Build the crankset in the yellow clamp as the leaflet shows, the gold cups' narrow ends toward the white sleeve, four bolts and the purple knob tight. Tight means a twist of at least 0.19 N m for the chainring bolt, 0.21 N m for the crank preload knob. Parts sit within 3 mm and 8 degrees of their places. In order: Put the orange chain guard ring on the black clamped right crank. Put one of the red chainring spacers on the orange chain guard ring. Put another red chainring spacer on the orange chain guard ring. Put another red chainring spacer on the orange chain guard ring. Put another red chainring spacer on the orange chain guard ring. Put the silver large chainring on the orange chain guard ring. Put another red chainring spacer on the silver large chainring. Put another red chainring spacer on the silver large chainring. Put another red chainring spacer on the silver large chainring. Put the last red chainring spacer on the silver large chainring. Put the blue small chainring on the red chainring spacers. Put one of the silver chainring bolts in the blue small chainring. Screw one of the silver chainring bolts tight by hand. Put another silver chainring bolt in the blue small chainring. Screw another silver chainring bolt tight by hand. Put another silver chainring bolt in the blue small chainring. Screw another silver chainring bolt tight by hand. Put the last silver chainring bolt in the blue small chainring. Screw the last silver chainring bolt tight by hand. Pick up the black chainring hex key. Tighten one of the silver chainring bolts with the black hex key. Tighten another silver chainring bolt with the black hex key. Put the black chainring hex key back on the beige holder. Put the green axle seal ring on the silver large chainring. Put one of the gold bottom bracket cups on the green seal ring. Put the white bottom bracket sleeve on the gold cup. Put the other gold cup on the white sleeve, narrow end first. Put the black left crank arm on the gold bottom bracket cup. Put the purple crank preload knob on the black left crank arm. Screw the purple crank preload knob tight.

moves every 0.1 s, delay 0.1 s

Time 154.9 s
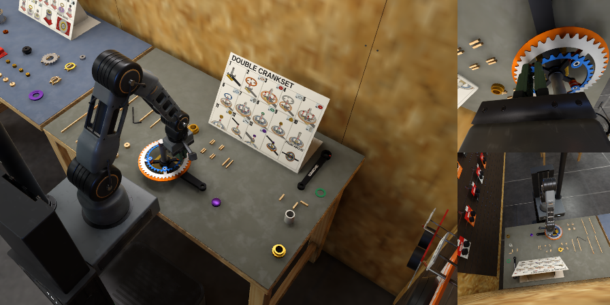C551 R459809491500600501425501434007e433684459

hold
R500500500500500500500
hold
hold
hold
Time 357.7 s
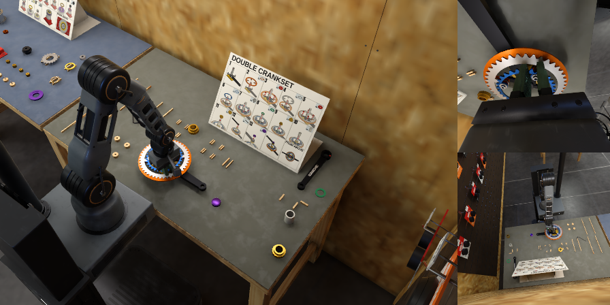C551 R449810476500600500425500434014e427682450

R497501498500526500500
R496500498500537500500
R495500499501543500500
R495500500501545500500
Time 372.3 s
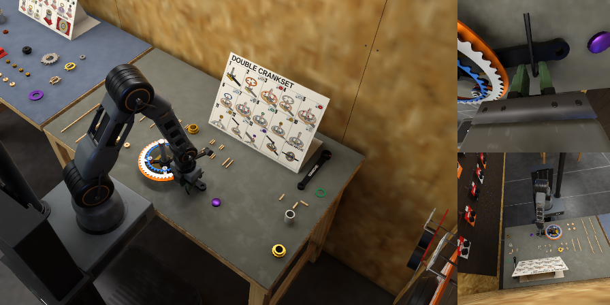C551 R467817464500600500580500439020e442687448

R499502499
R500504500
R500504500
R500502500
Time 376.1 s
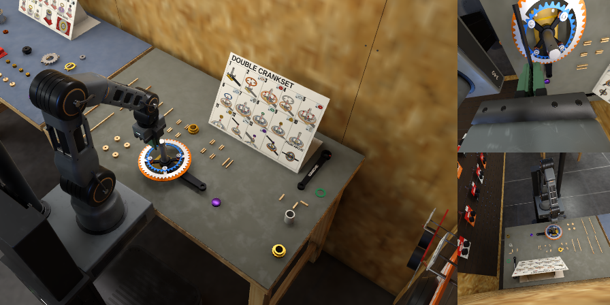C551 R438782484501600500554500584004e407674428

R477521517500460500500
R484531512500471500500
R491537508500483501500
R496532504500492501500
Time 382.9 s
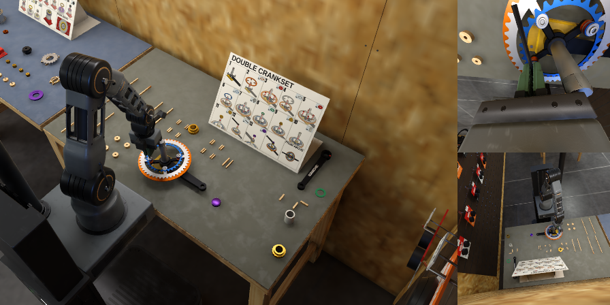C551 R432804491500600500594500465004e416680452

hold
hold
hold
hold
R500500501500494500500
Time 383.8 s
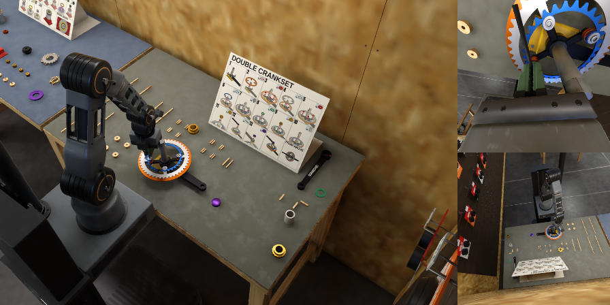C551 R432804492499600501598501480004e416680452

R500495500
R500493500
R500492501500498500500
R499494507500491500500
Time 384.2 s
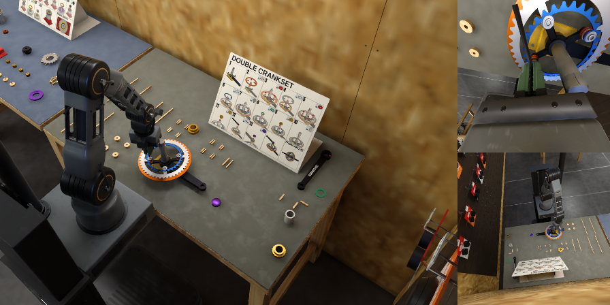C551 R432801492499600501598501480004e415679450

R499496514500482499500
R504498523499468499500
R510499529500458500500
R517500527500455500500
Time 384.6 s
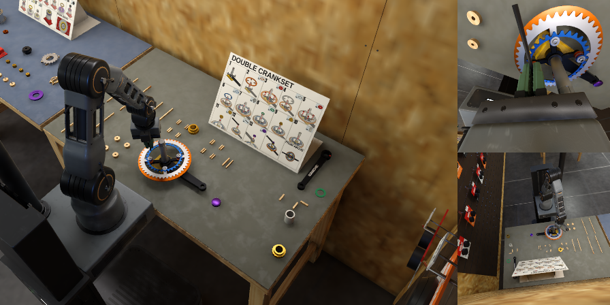C551 R433800499500600500599500515004e415679452

R521500519500459500500
R519500510500469500500
R514500504501480500500
R507500501500490499500
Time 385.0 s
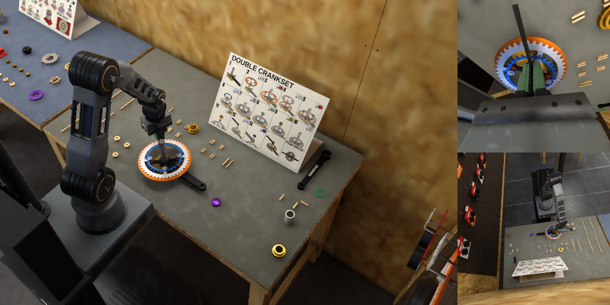C551 R440800506499600500578500562004e419683457

hold
hold
hold
hold
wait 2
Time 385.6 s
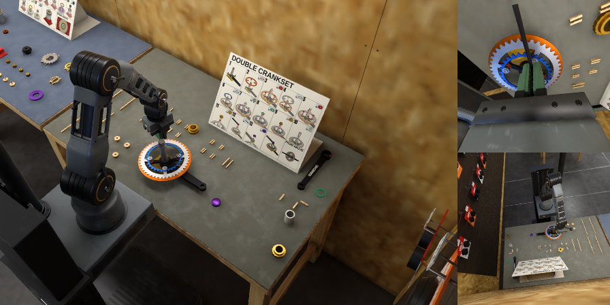C551 R441800506500600500575500566004e420683458

R500502500
R500504500
R500505500
R500505499
R500505499
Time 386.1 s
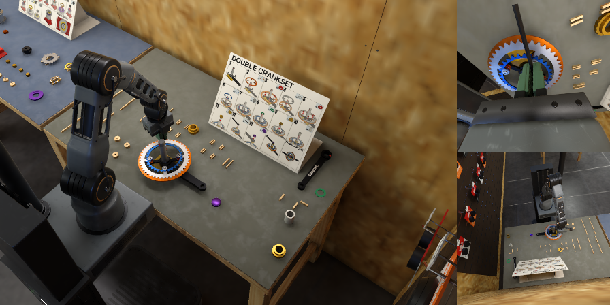C551 R441801506500600500575500566004e420683459

R500504500
R500503500
hold
R500501500
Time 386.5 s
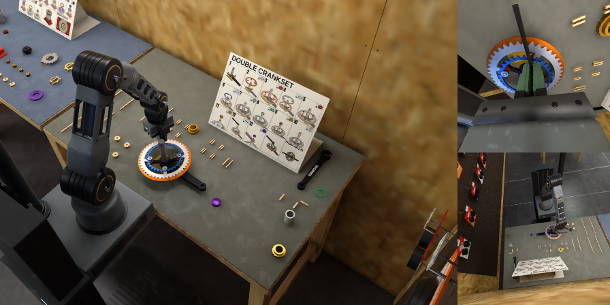C551 R441803506500600500575500566004e421684460

R500501500501500501500
hold
hold
hold
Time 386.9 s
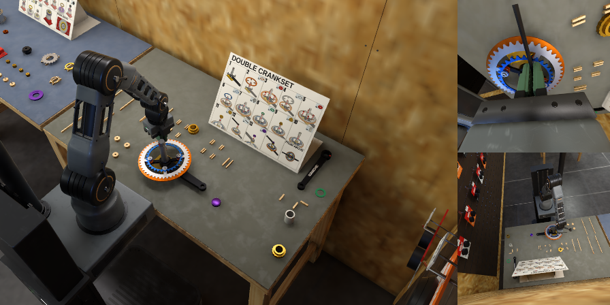C551 R442803506500600501575500566004e421684460

R500501501500502500500
R500501501500506500500
R500502501500512500500
R500502501500517500500
R501502501500519500500
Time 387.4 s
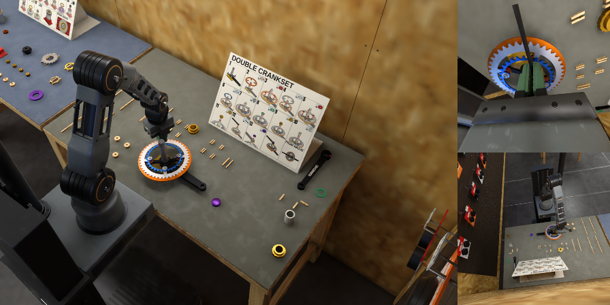C551 R442803506500600500580500559004e421684460

R501502501500520501500
R501502501501520501500
R501502501501520500500
R501502501500520500500
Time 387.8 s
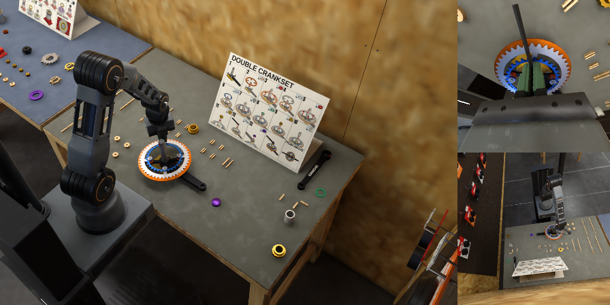C551 R442803506500600501595500531004e421684460

R501502501500520500500
R501502501500520501500
R501502501500520500500
R501502501500520500500
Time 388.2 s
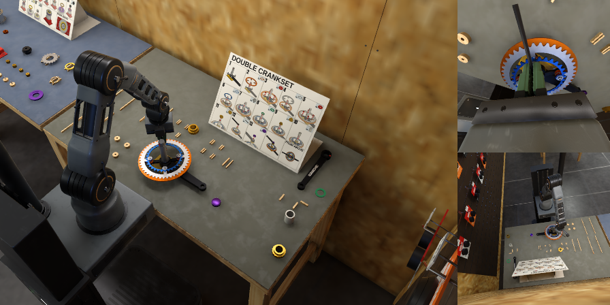C551 R443803506500600500600500507004e421685460

R501501501501520500500
R501502501501520501500
R501502501501520500500
R501502501500520500500
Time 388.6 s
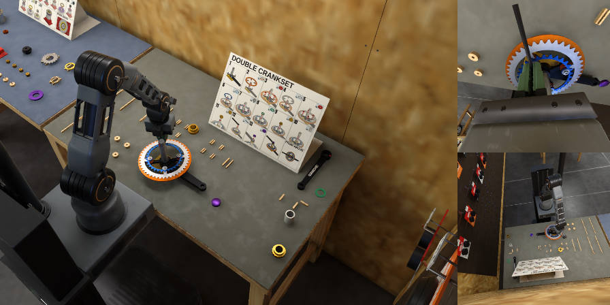C551 R443803506500600500598500479004e422685460

R501502500500520500500
R501502500501520501500
R501502500501520500500
R501502500500521500500
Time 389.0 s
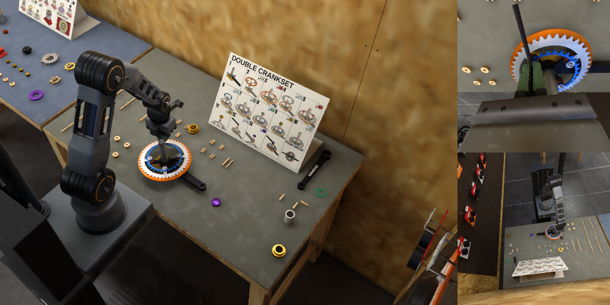C551 R443803506500600501586501449004e422685460

R501502500500520500500
R501502500501520500500
R501503500501520500500
R501502500500520501500
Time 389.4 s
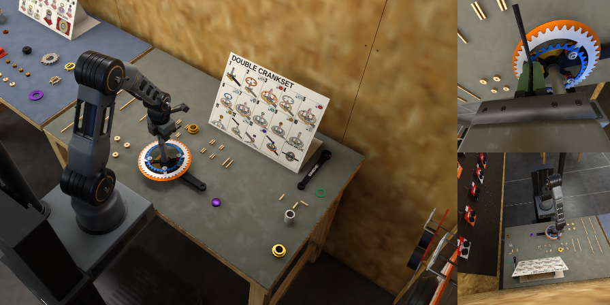C551 R444803506500600500570500429004e422685460

R501502500500520501500
R500502500500521500500
R500502500500521500500
R500502500500520500500
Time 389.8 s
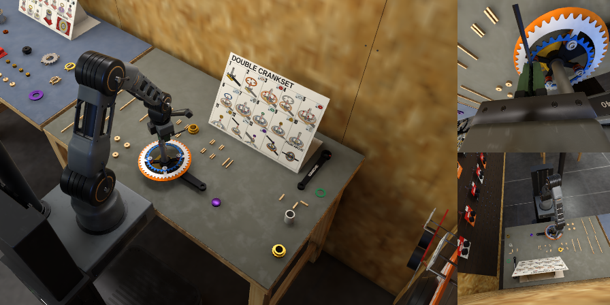C551 R444803505500600500547500412004e422685460

R500502500501520500500
R500502500501520500500
R500502500500520500500
R500502500500520500500
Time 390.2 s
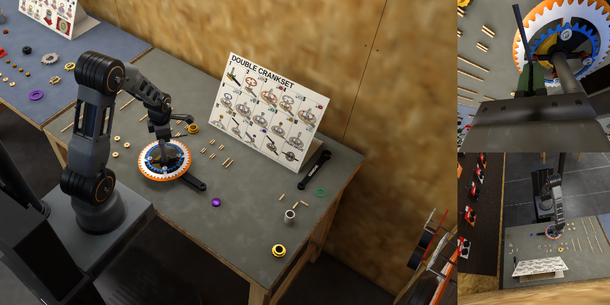C551 R444803505500600500517500401004e422684460

R500502500501520500500
R500502500501520501500
R500502500500520501500
R500502500500520500500
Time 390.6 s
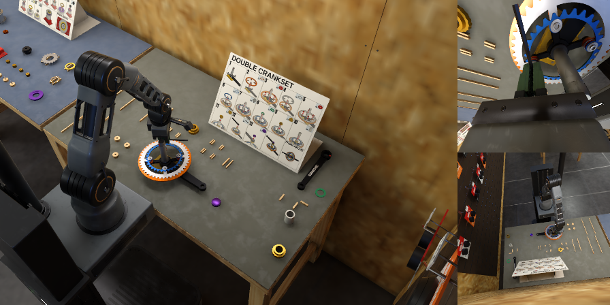C551 R444803504500600501492500400004e422684459

R499502500500520500500
R499500499501520500500
R499501500501520500500
R499501500500520500500
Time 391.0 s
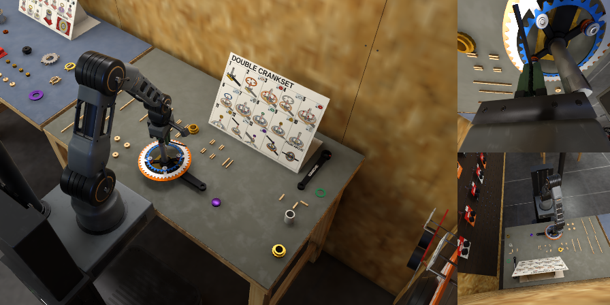C551 R444804504500600500464500407004e422684459

R499502500500520501500
R499503500500520501500
R499502500501520501500
R499502500500515500500
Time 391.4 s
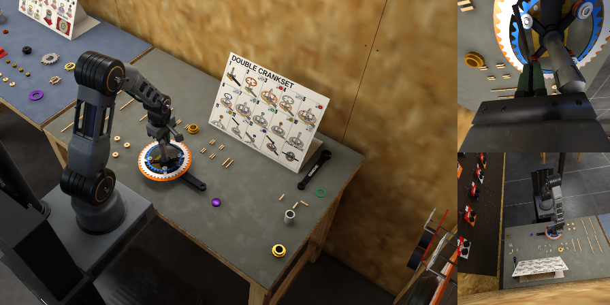C551 R444804504500600500439500420004e422684459

R499502500500511500500
R500502500500508501500
R500502500501508501500
R500502501501508500500
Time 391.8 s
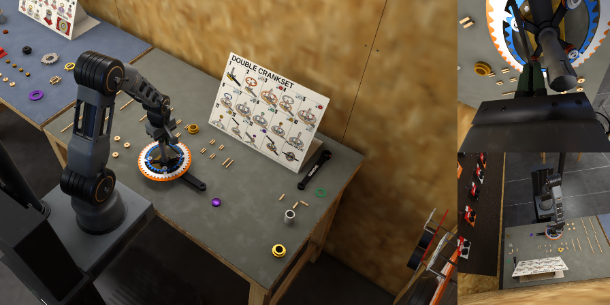C551 R444804503500600500427500431004e422684459

R499502501500508500500
R500500500500499500500
hold
hold
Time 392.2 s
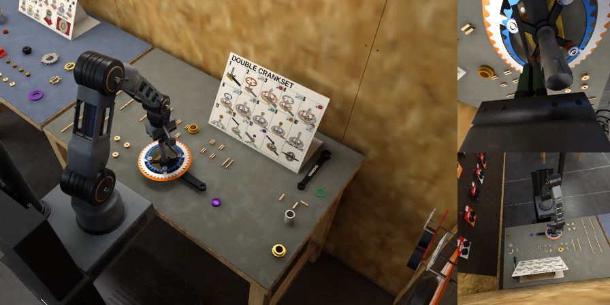C551 R444804503500600500423500436004e422684459

hold
hold
R501500501499494500500
R501500501499489500500
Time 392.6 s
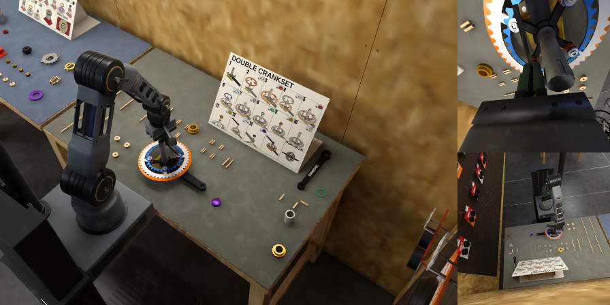C551 R444804503500600500425500434004e422684459

R501500501500491500500
hold
R500497500
R500494500500500500500
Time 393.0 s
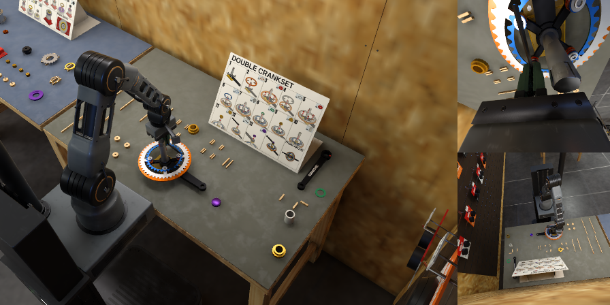C551 R444804503500600500432500427004e422684459

R500492500
R501492500500498500500
R504494501500491500500
R508496501500481500500
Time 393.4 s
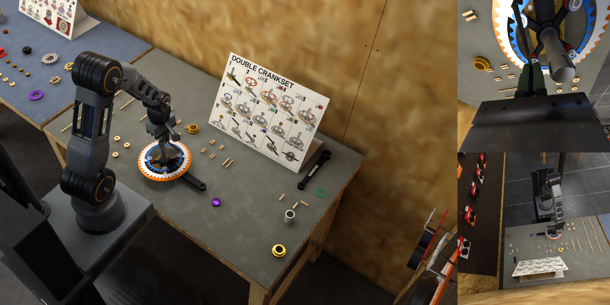C551 R445800504500600500436500423004e421683457

R514499501499467500500
R519500499499455500500
R521500497500448500500
R519500493500445500500
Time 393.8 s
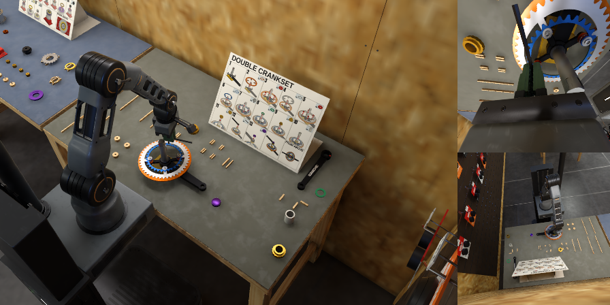C551 R452800503500600500491500400004e424684457

R516500490500444500500
R514500487500445500500
R510500486500449500500
R506500486500456500500
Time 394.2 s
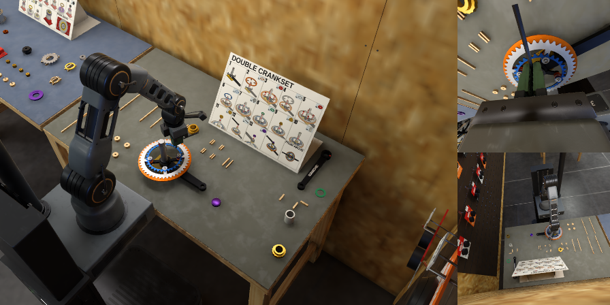C551 R458800498499600500564500423004e427683455

R502500489500468499500
R501500493500479499500
R500499497499489500500
R500500499
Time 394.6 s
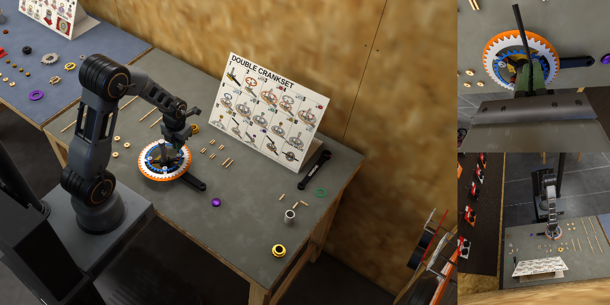C551 R458800495500600500586500448004e427683453

R500500500
hold
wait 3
R500502499501500500500
R499504498
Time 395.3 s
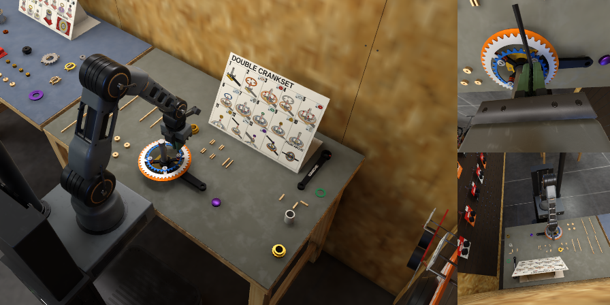C551 R458800495500600499586500449004e427683453

R499505499
R500505500
R501505501
R500504500
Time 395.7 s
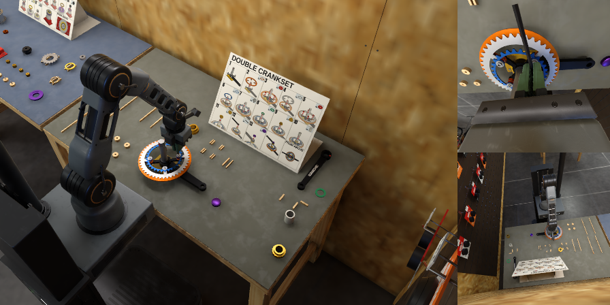C551 R458802495500600500586500449004e428684454

R500502500
R500502500
hold
hold
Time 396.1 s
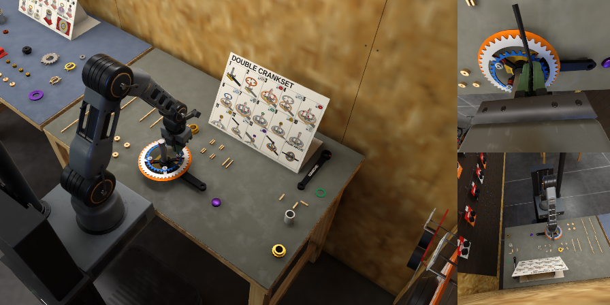C551 R458803495500600500586500449004e428684455

hold
R500501500500501500500
R500501499500504500500
R500502499500509500500
R500502499500515500500
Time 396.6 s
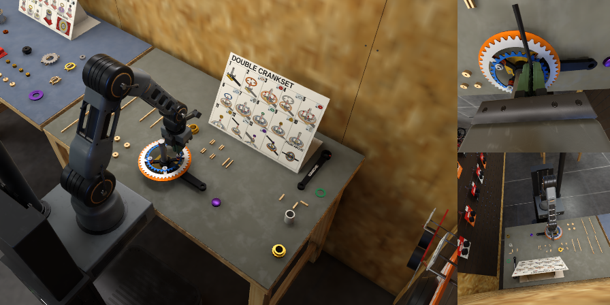C551 R458803495500600500584500446004e428684455

R501502499500519500500
R501502499500520500500
R501502499500520500500
R500502499500521500500
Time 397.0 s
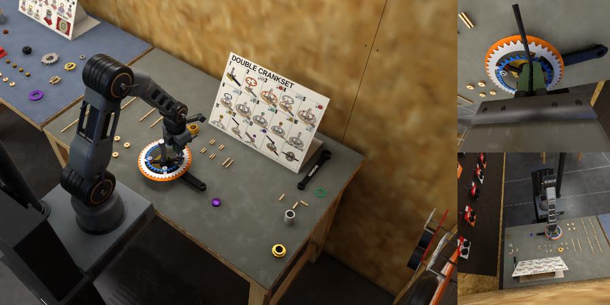C551 R458803494500600500565500424004e428684455

R500502499500521500500
R500502499500520500500
R500502499500520500500
R500502499500520500500
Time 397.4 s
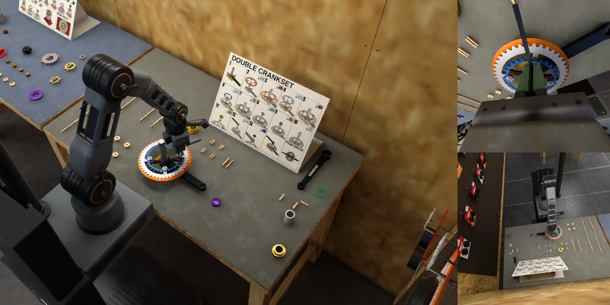C551 R459803494500600500543500410004e428684455

R500502498500520501500
R500502498500521501500
R500502498500521500500
R500502499500520500500
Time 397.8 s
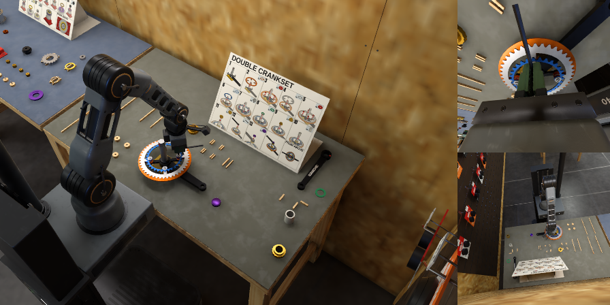C551 R459804494500600500511500401004e428684455

R500501499500520500500
R500501499500520500500
R500501498500520500500
R500502498500521500500
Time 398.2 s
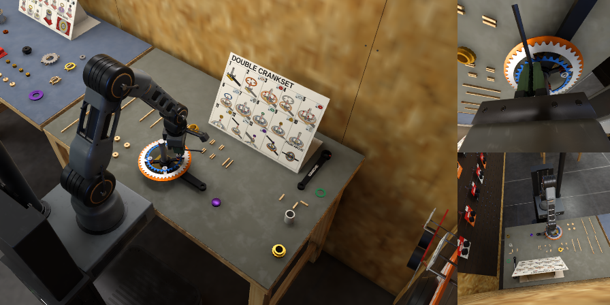C551 R459804493500600500487500401004e429684455

R500502498500518501500
R500502499500513501500
R500500500500497500500
hold
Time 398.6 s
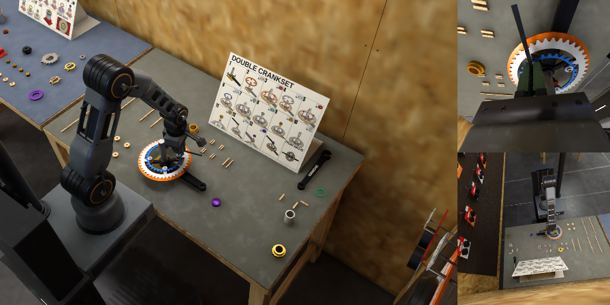C551 R459804493500600500470500405004e428684454

hold
hold
hold
R500500500500493500500
R501500501500488500500
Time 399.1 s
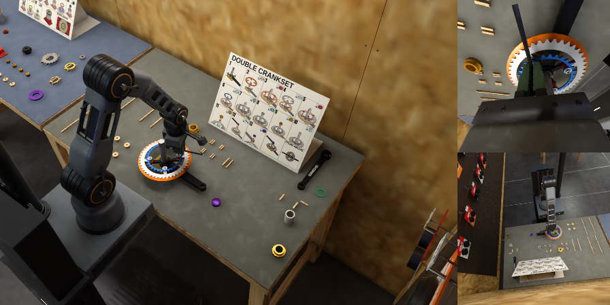C551 R459804493500600500473500404004e428684454

R501500501500491500500
R500499500
R500497500
R500494500
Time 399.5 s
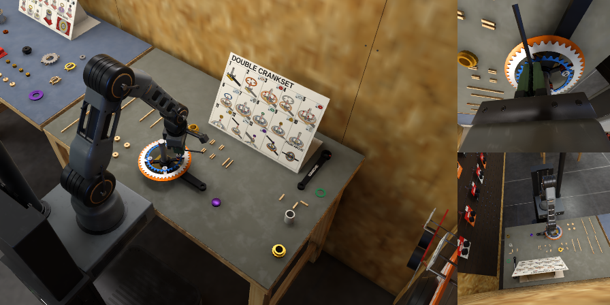C551 R459804493500600500484500401004e428684454

R500492500
R500492499500498500500
R500494496500491500500
R500496491500482500500
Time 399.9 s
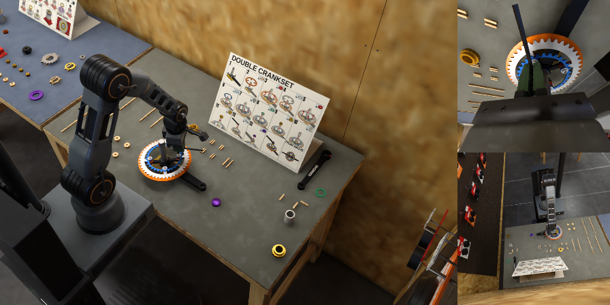C551 R459801493500600500487500401004e427682452

R498498485499469500500
R494500480499457500500
R487500479499450500500
R482500481500448500500
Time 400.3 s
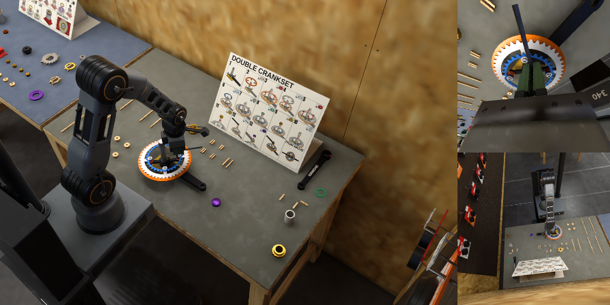C551 R457800486500600500536500407004e425680448

R479500486500451500500
R479501490500458500500
R484500495499470500500
R489500498499481500500
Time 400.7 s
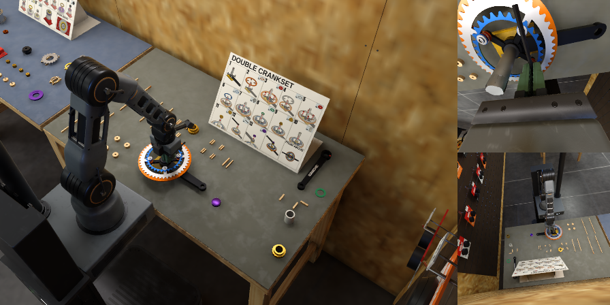C551 R450800481500600500583500444004e421678445

R495500499500490500500
hold
hold
hold
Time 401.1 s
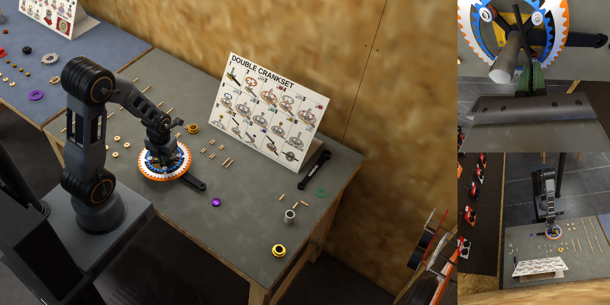C551 R447800480500600500592500460004e420678444

hold
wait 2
R500502501
R500504500
R500505500
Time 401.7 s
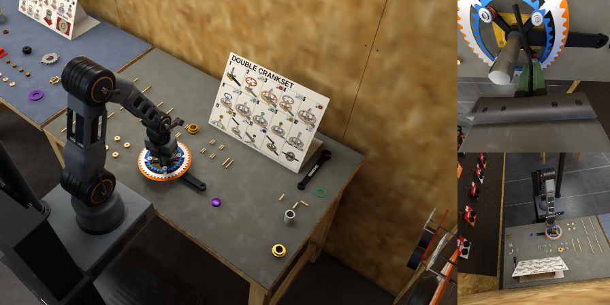C551 R447801480500600500592500460004e420678444

R500505500
R500505500
R500504500
R500502500
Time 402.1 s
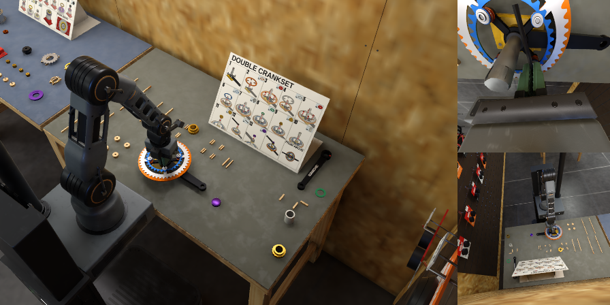C551 R447803480500600500592500460004e421679446

R500501500
R500501500
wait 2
R500501500500501500500
R500501500500504500500
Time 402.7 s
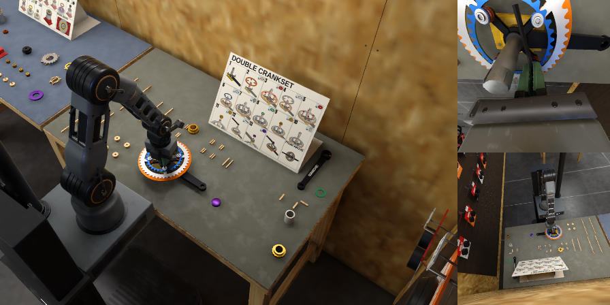C551 R447803480500600500592500460004e422679447

R501501500500509500500
R501501500500515500500
R501502500501519500500
R501502499501520500500
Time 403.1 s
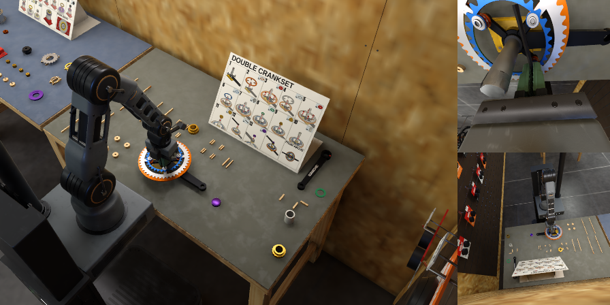C551 R447804480500600500584500445004e422679447

R501502499500520500500
R501502499500520500500
R501502499500519500500
R501502499500520500500
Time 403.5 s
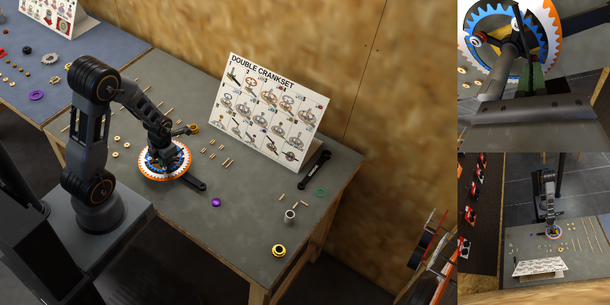C551 R447804480500600500565500424004e422679447

R501502499500520500500
R501502499500520500500
R501502499500520500500
R501502499500521500500
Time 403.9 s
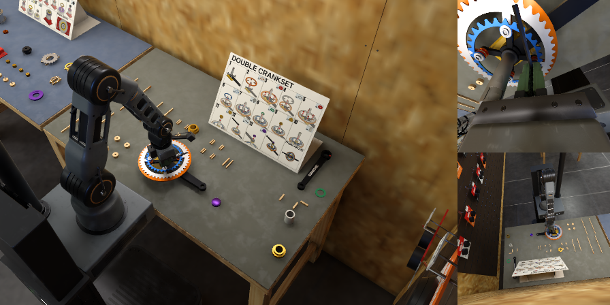C551 R448804479500600500541500409004e422679447

R501501499500518500500
R500501499500513500500
R500502500500509500500
R500500500500500500500
